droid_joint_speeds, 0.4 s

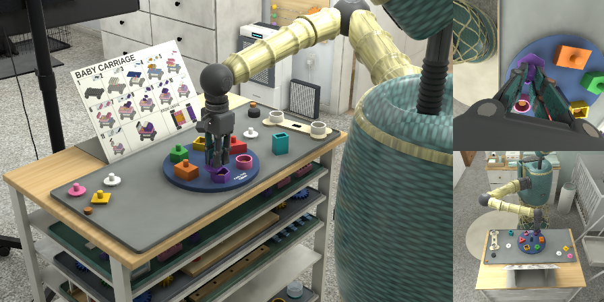R joints 113 59 66 126 98 79 0, 594 -217 93, 0 1 -100, 89 -45 0, 15. Torso joints 543. Base. Camera -17 1060 871, 37 -80 -47, -91 -41 -2

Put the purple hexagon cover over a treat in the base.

[0.00, 0.01, 0.00, 0.01, 0.00, 0.00, 0.00, 1.00, 0.000, 0.000, 0.000, 0.000]
